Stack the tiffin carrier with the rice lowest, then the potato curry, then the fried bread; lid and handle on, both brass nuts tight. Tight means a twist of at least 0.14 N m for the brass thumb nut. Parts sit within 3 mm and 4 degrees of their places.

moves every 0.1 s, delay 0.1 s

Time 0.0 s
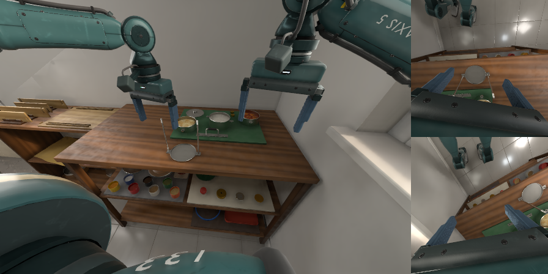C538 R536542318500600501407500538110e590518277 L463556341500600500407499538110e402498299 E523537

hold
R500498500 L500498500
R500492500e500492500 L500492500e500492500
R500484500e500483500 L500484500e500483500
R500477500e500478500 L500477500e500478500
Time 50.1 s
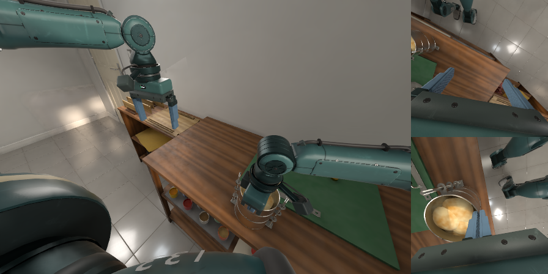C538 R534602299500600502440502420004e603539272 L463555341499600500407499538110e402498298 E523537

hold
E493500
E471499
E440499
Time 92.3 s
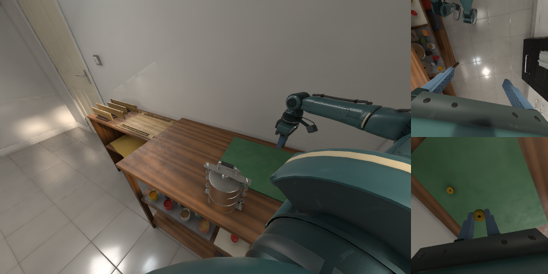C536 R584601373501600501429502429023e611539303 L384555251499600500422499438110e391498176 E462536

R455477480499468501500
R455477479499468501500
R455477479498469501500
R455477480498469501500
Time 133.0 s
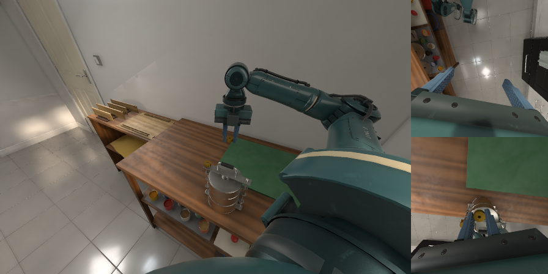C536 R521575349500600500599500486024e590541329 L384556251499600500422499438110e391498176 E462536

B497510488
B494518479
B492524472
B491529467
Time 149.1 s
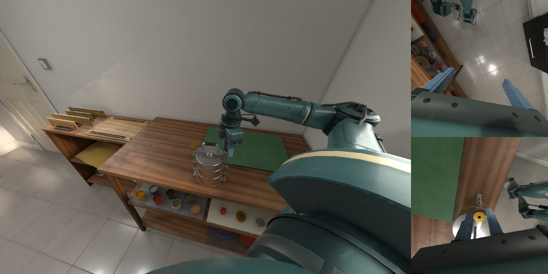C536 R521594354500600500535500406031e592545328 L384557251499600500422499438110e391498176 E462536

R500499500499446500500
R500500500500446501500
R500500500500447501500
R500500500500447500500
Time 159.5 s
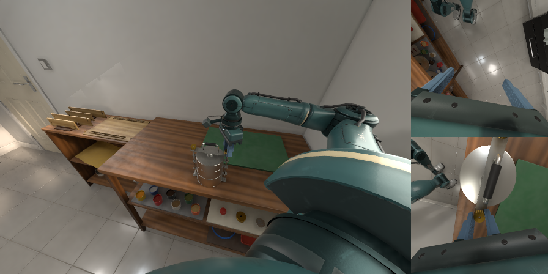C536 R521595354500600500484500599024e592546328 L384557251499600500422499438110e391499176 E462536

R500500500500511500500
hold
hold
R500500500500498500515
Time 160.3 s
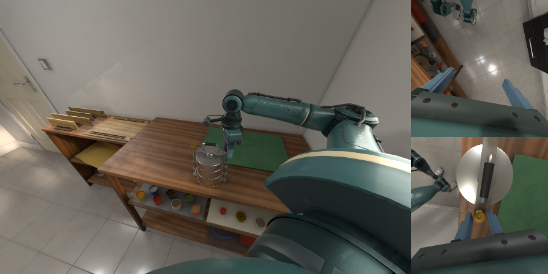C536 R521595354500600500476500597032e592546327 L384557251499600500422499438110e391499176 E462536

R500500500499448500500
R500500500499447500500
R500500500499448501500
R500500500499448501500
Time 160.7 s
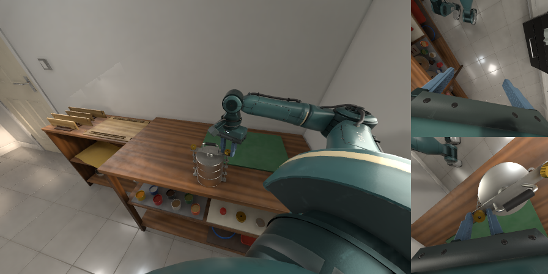C536 R521595354500600500414500551032e592547328 L384557251499600500422499438110e391498176 E462536

R500500500500448500500
R500500500500448500500
R499500500499448500500
R500500500499448500500
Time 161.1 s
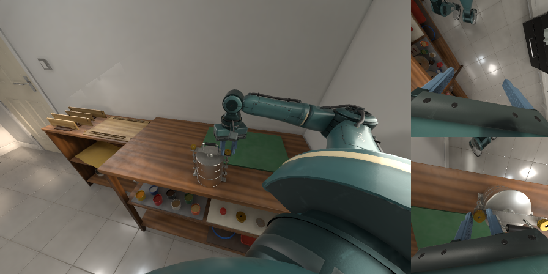C536 R522595354500600500403500475032e592547328 L384557251499600500422499438110e391498176 E462536

R500501500500448500500
R500500500500448501500e501496500
R500500500499448501500
R500500500499448500500
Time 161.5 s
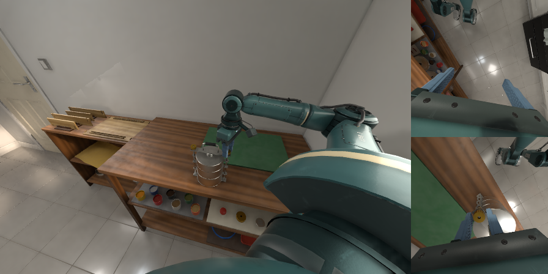C536 R521595354500600500450500413032e592546328 L384557251499600500422499438110e391498176 E462536

R500500500500448500500
R500500500500448500500
R501500500500448500500
R500500500499448500500
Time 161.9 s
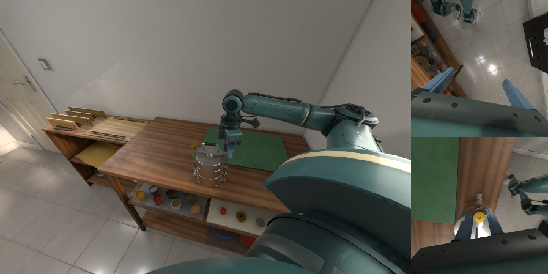C536 R521595354500600500527500404032e592546328 L384557251499600500422499438110e391498176 E462536

R500500500499448500500
R500500500500448501500
R500500500500452501468
R500500500500472500500
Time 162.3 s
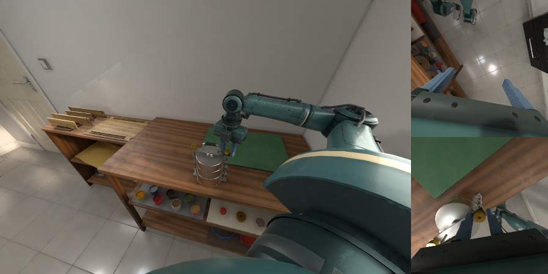C536 R522595354500600500587500451032e592547327 L384557251499600500422499438110e391498176 E462536

R500500500500496500500
R500500500500522500500
R500500500500541500500
R500500500500548499500
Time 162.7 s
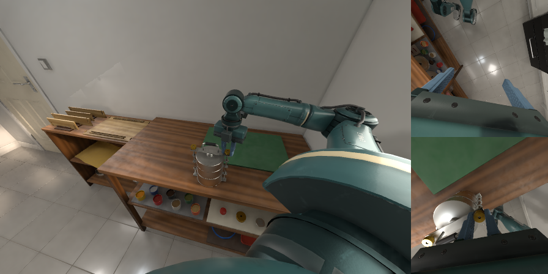C536 R521595354500600500583500445024e592547327 L384557251499600500422499438110e391498176 E462536

R500500500501549499500e500497501
R500500500501550499500
R500500500500550500500
R500500500500550500500
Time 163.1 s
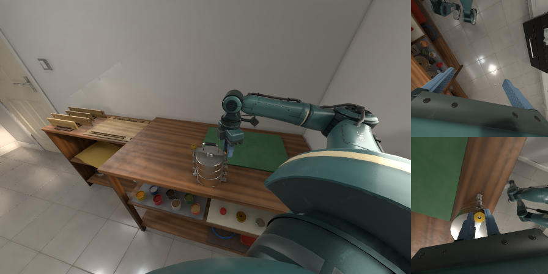C536 R521595354500600500523500403024e592546328 L384557251499600500422499438110e391498176 E462536

R500500500501549500500
R500500500501549500500
R500500500500550500500
R500500500500550500500
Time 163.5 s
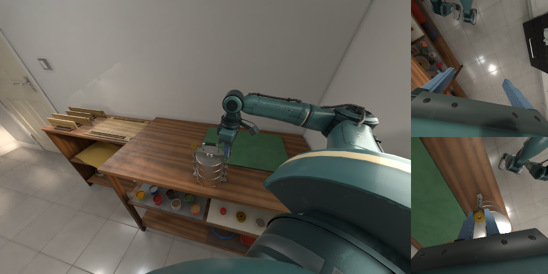C536 R521595354500600500450500413023e592547327 L384557251499600500422499438110e391498176 E462536

R500500500501549499500
R500500500501549499500
R500500500501548500500
R500500500501544500500
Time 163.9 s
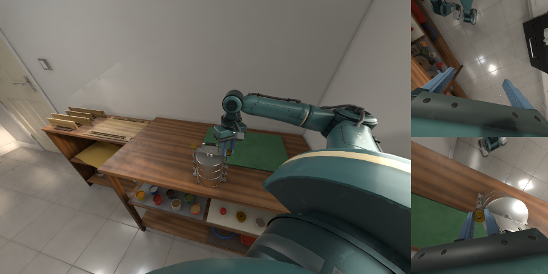C536 R521595354500600500404500471023e592547328 L384557251499600500422499438110e391498176 E462536

R500500500500538500500
R500500500500532500500
R500500500500529499500
R500500500500527499500
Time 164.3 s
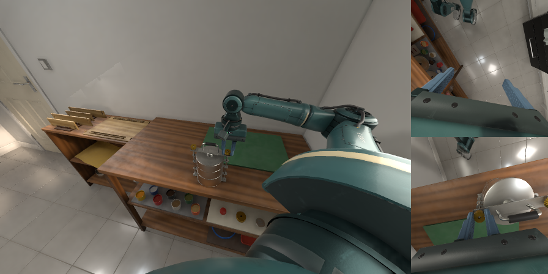C536 R521595354500600500403500525023e592547327 L384557251499600500422499438110e391498176 E462536

R500500500501525499500e500497501
R500500500501523499500
R500500500500522500500
R500500500500521500500
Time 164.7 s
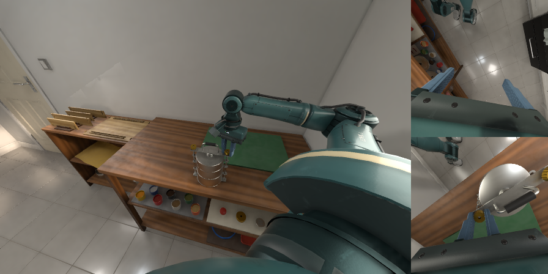C536 R521595354500600501419500559023e592546327 L384557251499600500422499438110e391498176 E462536

R500500500500520500500
R500500500500516500500
R500500500500511500500
R500500500500497500500
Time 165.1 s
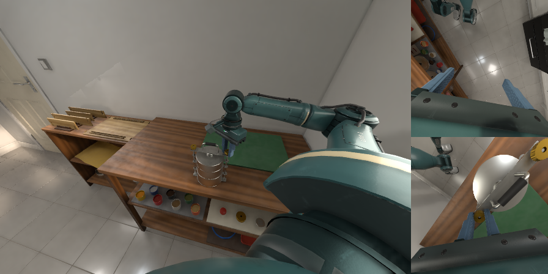C536 R521595354500600500437500578023e592546327 L384557251499600500422499438110e391498176 E462536

hold
hold
hold
hold
R500500500500499500519
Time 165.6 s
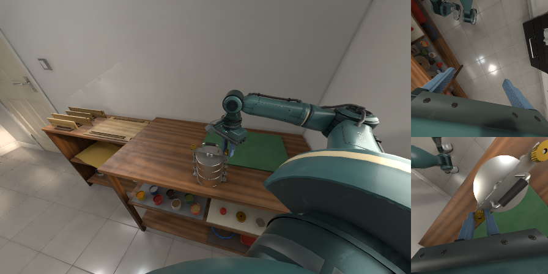C536 R521595354500600500435500576023e592546327 L384557251499600500422499438110e391498176 E462536

hold
hold
hold
R500497500
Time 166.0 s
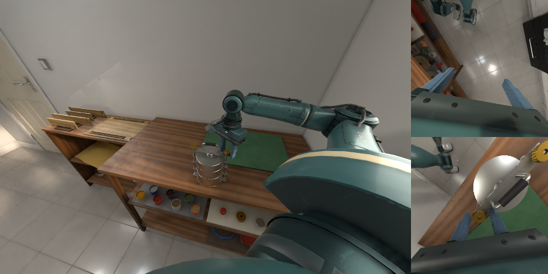C536 R521595354500600500434500575042e592546327 L384557251499600500422499438110e391498176 E462536

R500489499
R500479499
R501469498
R502463492
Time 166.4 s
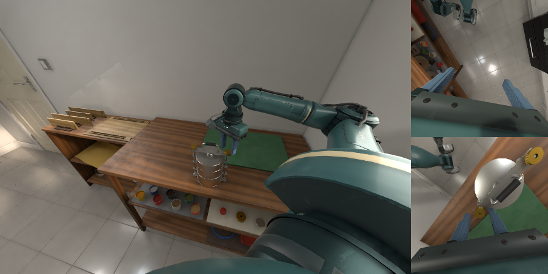C536 R522588353500600500434499575042e592546328 L384557251499600500422499438110e391498176 E462536

R507465480
R511470470
R512477466
R511483469
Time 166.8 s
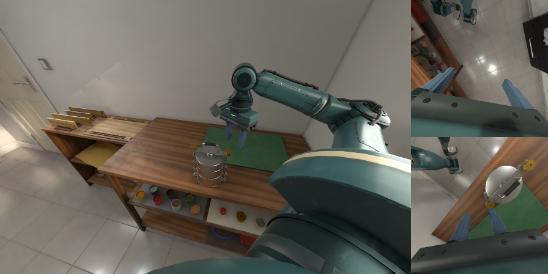C536 R525574344499600501434499575042e594543326 L384557251499600500422499438110e391499176 E462536

R509488476
R506493485
R503497493
hold
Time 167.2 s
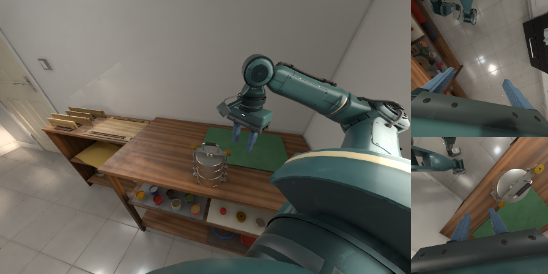C536 R529569335500600501434499575042e598541322 L384557251499600500422499438110e391499176 E462536

hold
hold
hold
hold
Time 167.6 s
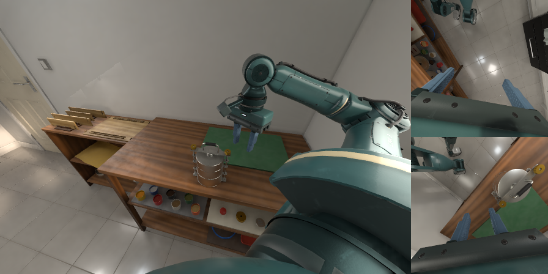C536 R529569334500600500434500575042e598541322 L384557251499600500422499438110e391498176 E462536

hold
hold
hold
hold
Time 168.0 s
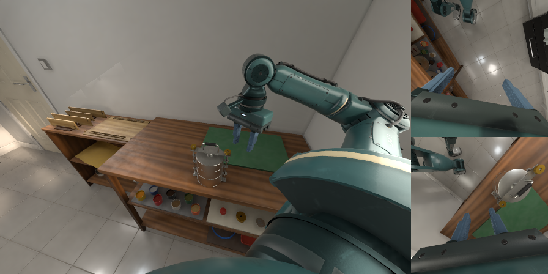C536 R529569334500600500434500575042e598541322 L384557251499600500422499438110e391498176 E462536

done
